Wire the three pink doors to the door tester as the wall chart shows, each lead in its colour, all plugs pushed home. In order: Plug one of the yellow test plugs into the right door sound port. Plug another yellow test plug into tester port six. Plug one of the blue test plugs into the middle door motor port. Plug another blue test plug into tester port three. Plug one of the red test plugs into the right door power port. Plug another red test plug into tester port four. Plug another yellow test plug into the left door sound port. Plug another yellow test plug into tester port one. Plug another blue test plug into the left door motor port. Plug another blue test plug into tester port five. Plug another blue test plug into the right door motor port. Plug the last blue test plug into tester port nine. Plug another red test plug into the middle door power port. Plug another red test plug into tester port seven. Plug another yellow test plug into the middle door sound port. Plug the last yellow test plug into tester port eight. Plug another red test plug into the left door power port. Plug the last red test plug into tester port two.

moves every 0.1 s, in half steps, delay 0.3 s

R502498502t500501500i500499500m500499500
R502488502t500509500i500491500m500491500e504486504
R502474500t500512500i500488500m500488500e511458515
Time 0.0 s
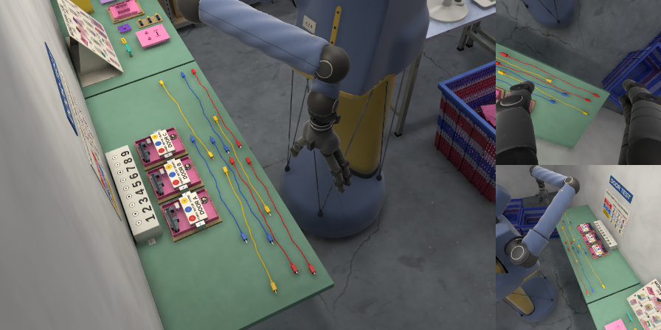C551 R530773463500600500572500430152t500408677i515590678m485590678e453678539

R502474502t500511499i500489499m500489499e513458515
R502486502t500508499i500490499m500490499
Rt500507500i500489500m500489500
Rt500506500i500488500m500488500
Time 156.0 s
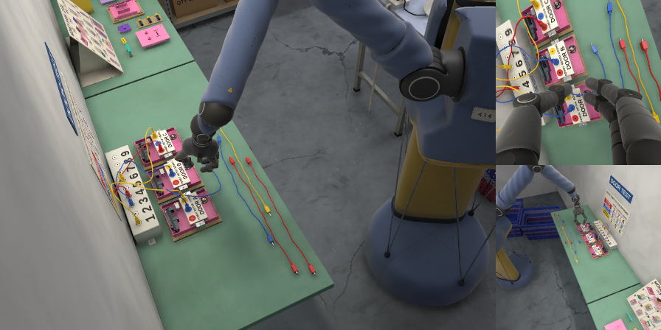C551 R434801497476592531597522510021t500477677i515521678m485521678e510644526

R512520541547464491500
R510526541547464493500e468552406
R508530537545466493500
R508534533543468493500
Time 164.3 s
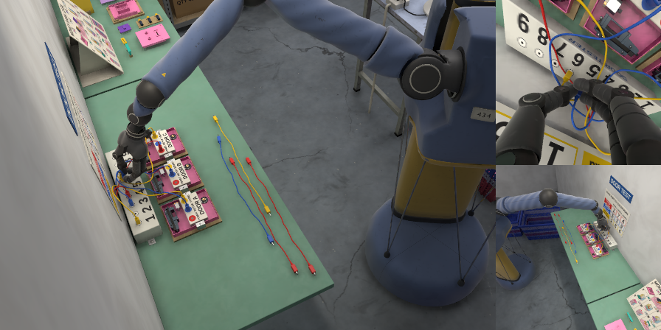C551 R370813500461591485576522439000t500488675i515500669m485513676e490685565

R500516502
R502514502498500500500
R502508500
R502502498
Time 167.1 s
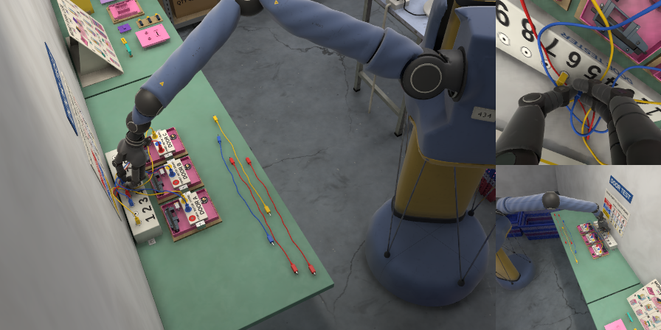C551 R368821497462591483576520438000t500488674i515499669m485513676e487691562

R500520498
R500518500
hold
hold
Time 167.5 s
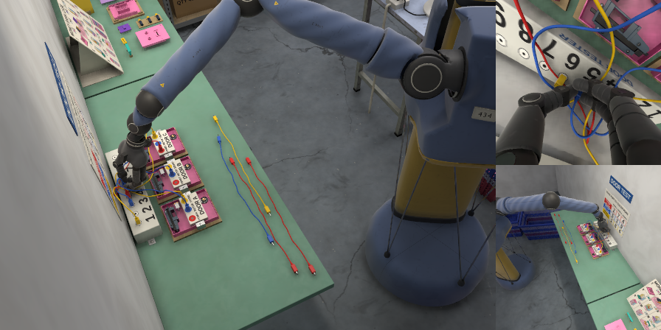C551 R368822497462591483576520438000t500488674i515499669m485513675e486692562

R502506498t500488503i500521509m500508503
R504494498500500500500t500486503m500510503
R510478503t500485504m500511504
R519456509t500488503i500510504m500510503
R529424514t500491502i500505502m500507502
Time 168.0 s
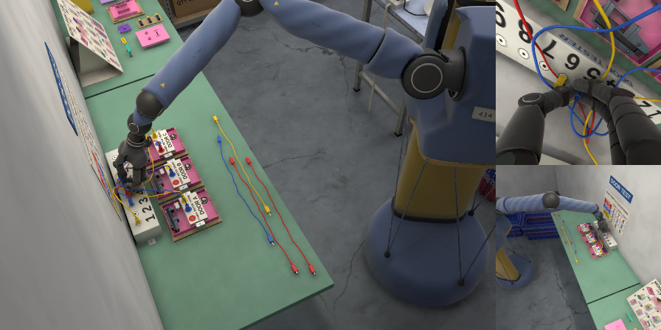C551 R368822497462591483576520438003t500485675i515508673m485514676e487692563

R533398516i500501501m500500499
R527394512t500503499m500497499
R518410505t500506499m500496499
R508448500t500506499
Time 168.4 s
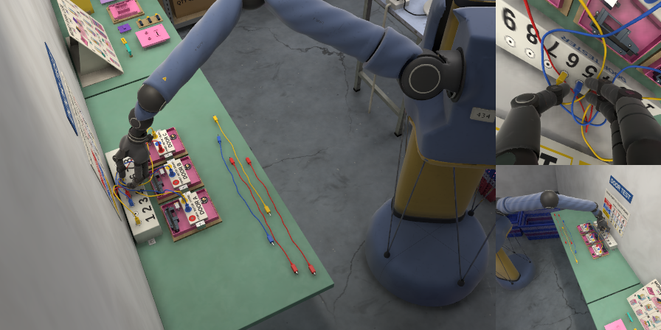C551 R372812498461590483576521438029t500472678i515521678m485525679e493681568

hold
Rm500499500
hold
hold
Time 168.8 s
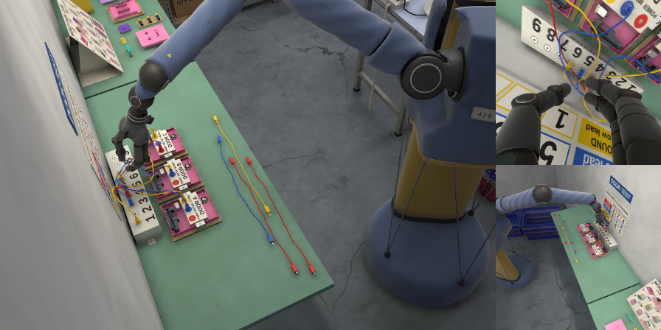C551 R375797499461591483576521438022t500477677i515520679m485521678e497675569

R504494502t500501500
R504494502
hold
R502496502
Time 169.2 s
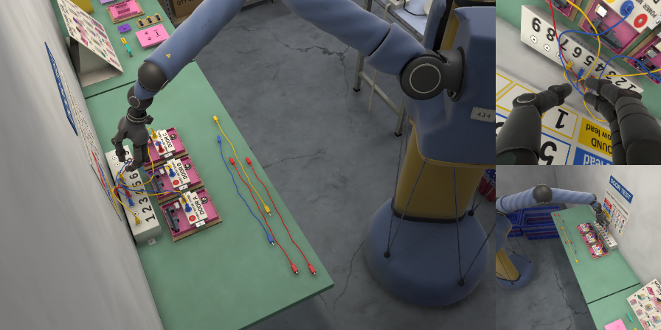C551 R375797499462591483576520438021t500477677i515520679m485521678e497675569

hold
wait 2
R523490517506496496500
R542484533514490493500
R556480541527484488500
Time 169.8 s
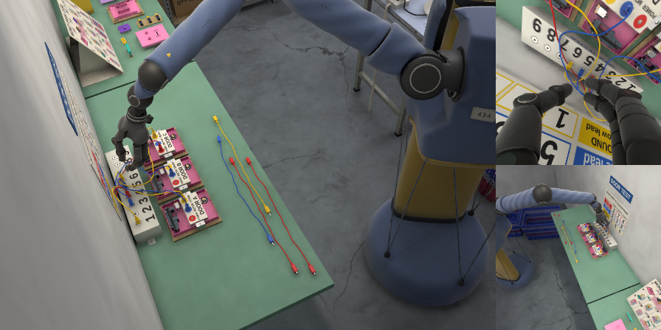C551 R375797500462591483576520438020t500478677i515520679m485521678e497675569

R561486546535476480500
R563492546541474478500
R561498546541474476500e491472415
R561500546541474476500e489480411
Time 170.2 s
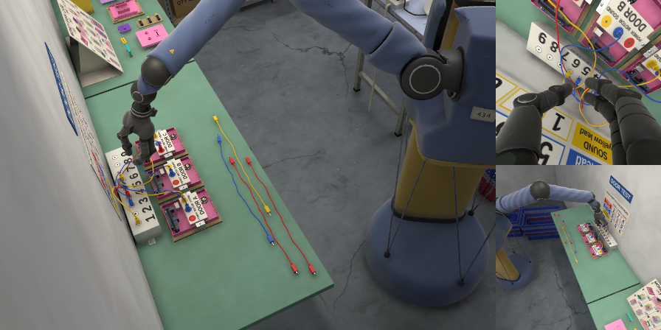C551 R384794507469595493583523449020t500478677i515520679m485521678e501665563

R563504548541474476500
R567506548543472477500
R567508546545472477500
R567512548545472477500
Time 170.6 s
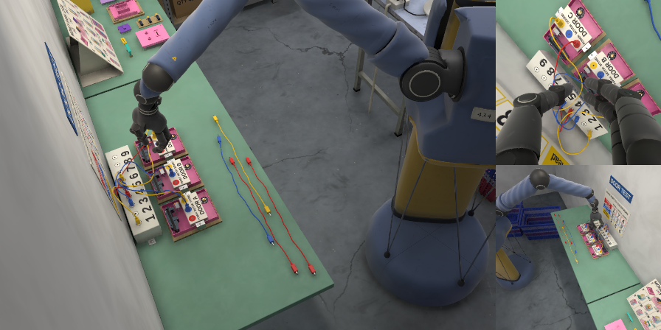C551 R397795518483597517594521473020t500478677i515520679m485521678e502656546

R565516548543472477500
R565520548544472475500
R567524548545472477500
R565528546545472477500
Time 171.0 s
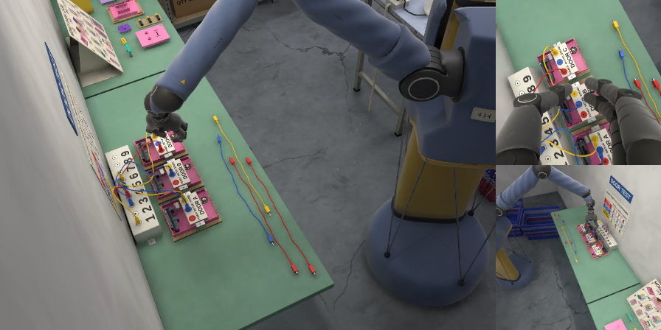C551 R411797528492589544600510499020t500478677i515520679m485521678e502652524

R565532546543474477500
R561536544541474478500
R558540542541474478500
R554544537539476480500
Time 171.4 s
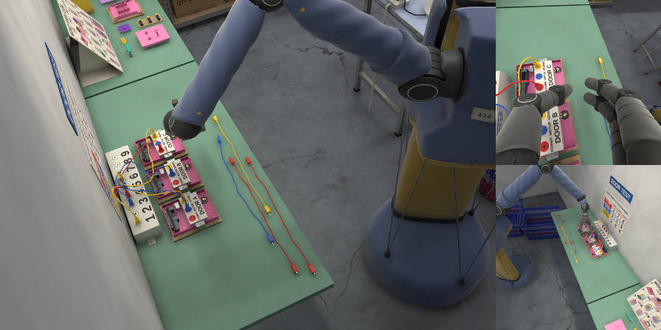C551 R425803539493572569597490520020t500478677i515520679m485521678e500657502

R546548533535478482500
R540552530531480484500
R536568528519488489500e460596462
R530580526508494496500e459590487
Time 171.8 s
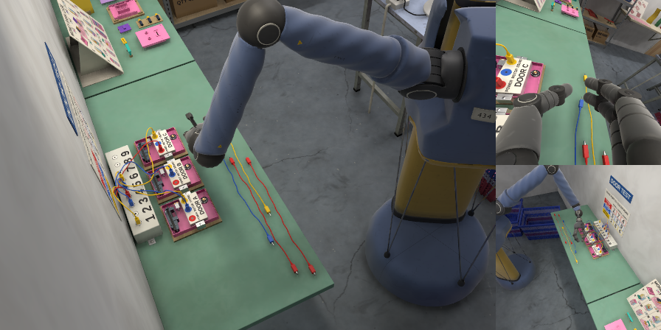C551 R436812547488550586589468532020t500478677i515520679m485521678e494671485

R519570517e464576504
R510550509e476554507
R504522502
hold
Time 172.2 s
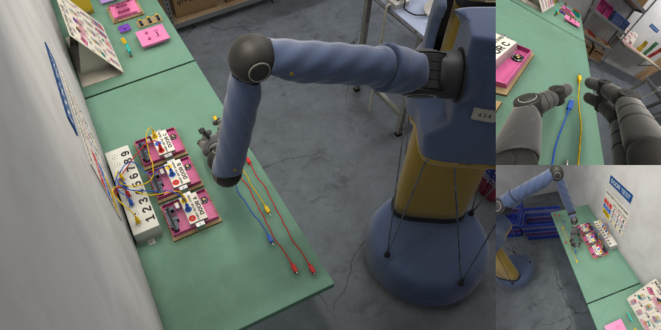C551 R443827553484540590584458534020t500478677i515520679m485521678e487688480

hold
hold
hold
hold
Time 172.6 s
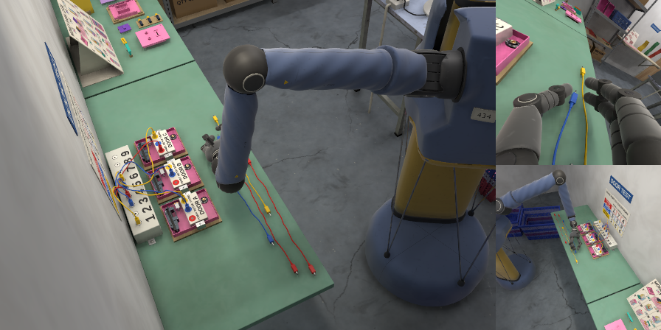C551 R443832553483540590584458534020t500478677i515520679m485521678e486691481

R500500500
R500500500
R500500500
hold
hold
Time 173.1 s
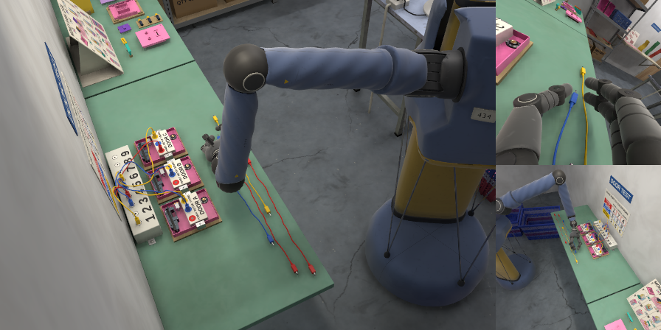C551 R443832553484540590584458534020t500478677i515520679m485521678e486691481

hold
R508506504t500502499i500498499m500498499
R512514507t500505498i500495498m500496498
R510518507t500502499i500498499m500499499
R506518504t500504499i500496499m500497499
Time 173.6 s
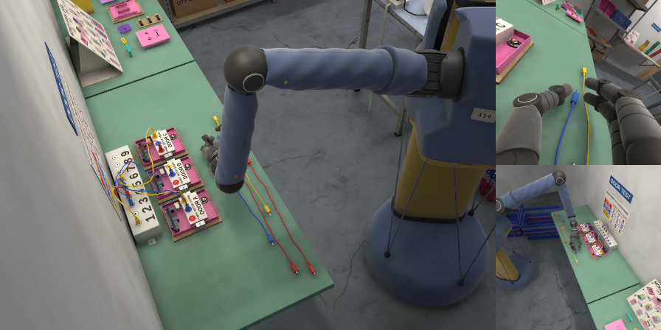C551 R443833553483540590584458534020t500478677i515520679m485521678e485692481

R504514502t500507498i500495499m500495499
R502510502t500508497i500494498m500494498
R502506502t500497501i500503501m500501501
R502504502t500493503
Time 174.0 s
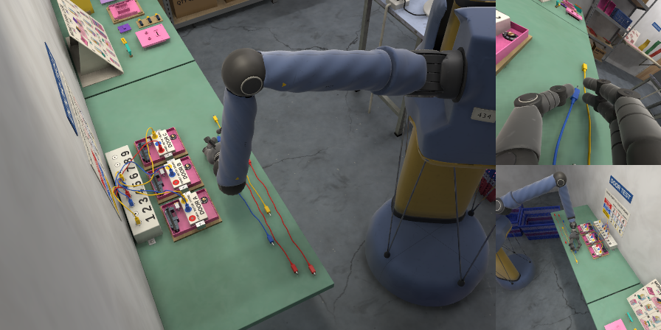C551 R444837554484540590584458534012t500482675i515516677m485518677e484696482

Rt500492503i500505502m500504502
Rt500496502m500502501
hold
Rt500496502
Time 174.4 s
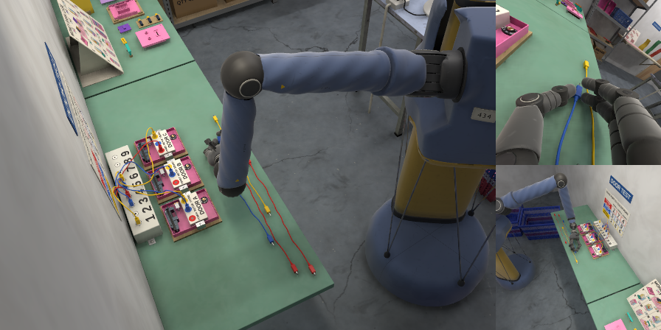C551 R444839554484540590584458534012t500483675i515517677m485517677e483697482

Rt500500501i500509500m500494500
hold
Rt500499501i500507500m500495500
hold
Rt500497502m500497500
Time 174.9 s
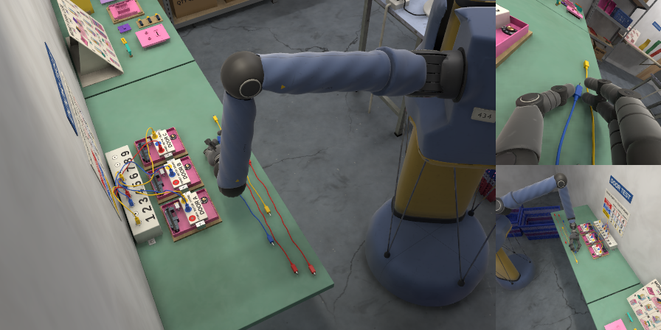C551 R444839554483540590584458534014t500483676i515524678m485515678e483697482

Rt500496502m500496499
Rt500495502m500495499
Rt500494501
Rm500496498
Rt500494500
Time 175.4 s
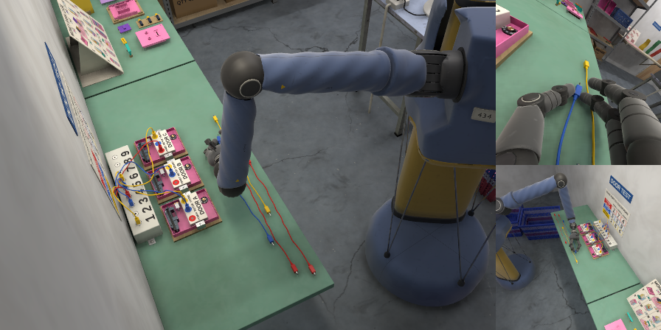C551 R444839554483540590584458534014t500483677i515526678m485512678e483697482

Rm500498498
Rm500499499
Rt500496502m500501500
Rt500508500m500490495
Rt500518493m500485493
Rt500517493
Rt500514493
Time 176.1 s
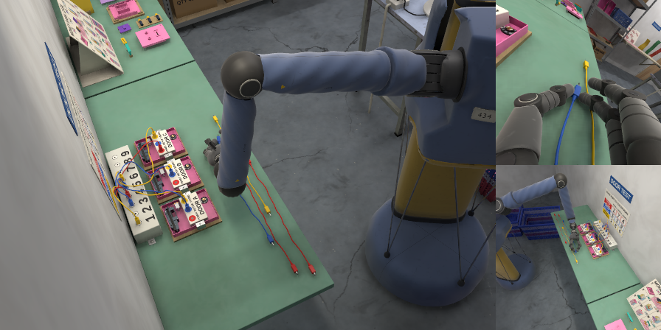C551 R444839554484540590584458534015t500481676i515526678m485512677e483697482

Rt500512495m501485493
Rt500511495m501484493
Rm501484493
Rm501484493
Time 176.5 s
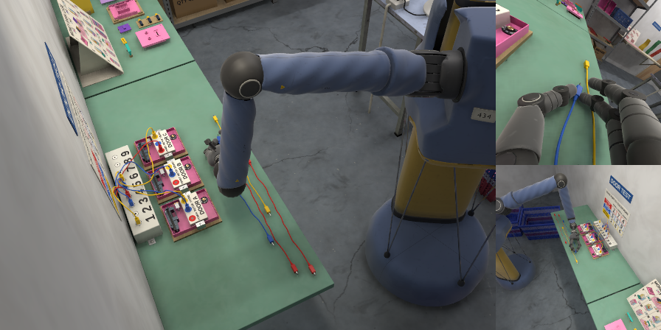C551 R444839554484540590584458534010t500486675i515526678m485512677e483697482

Rm502485493
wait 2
R500478502496502502500
R498456502492506504500e514458505
R492440502481514511500e530426500
R486436505469522516500e544404499
R476436507461526520500e552396501
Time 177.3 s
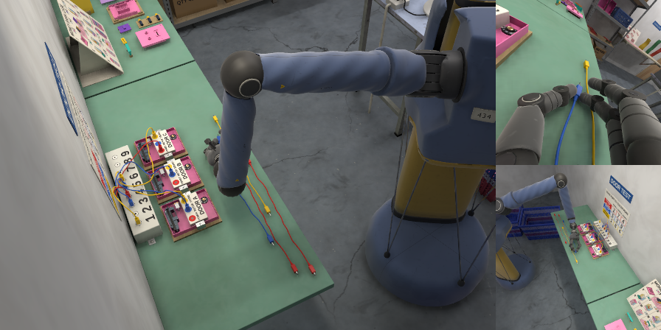C551 R444836554484542589585459534010t500486675i515526678m485512677e485691483

R470438506457530521500e552402505
R466444506455530523500e549414513
R461446508455530523500e543428523
R457450507455530523500e534442530
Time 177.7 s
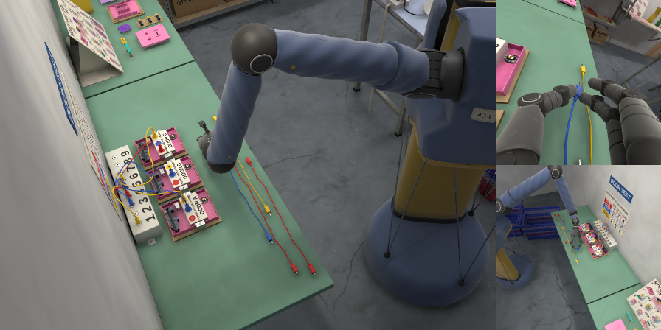C551 R440824555491560580594478527010t500486675i515526678m485512677e497669482

R455454507455530523500e524452539
R453460507455528523500e513464549
R451466507455528523500e505476554
R449470507453530523500e496486560
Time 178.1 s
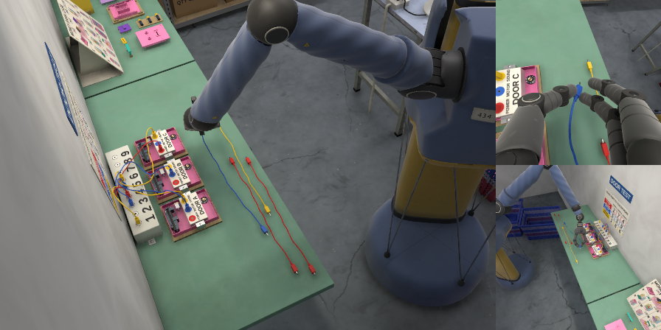C551 R431814555495581558600500508010t500486675i515526678m485512677e506654487

R449474507453530523500e490496566
R447480507455528523500e482504567
R448486505455528523500e476516569
R446494503454530525500e468526566
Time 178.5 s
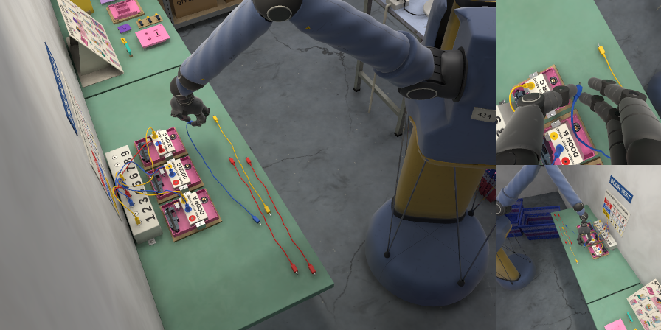C551 R420808555490595530597516483010t500486675i515526678m485512677e508648498

R444500503454530525500e462536564
R444508501455528523500e458544568
R442518500459526522500e459548580
R442540497471518516500e455558573
